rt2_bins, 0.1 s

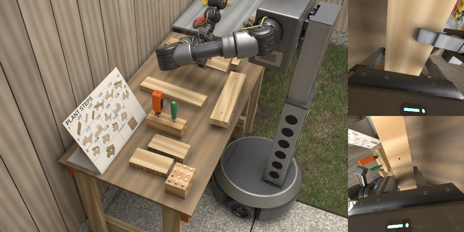R 460 -13 180, -1 71 -71, 0 -71 -71, 38. L 400 0 170, 0 -71 -70, 0 -70 71, 107. Base. Camera -242 1530 1338, 35 -62 -70, -87 -49 0

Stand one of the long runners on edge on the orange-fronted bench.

0 129 128 126 124 127 128 205 128 142 140 132 131 132 7 128 128 128
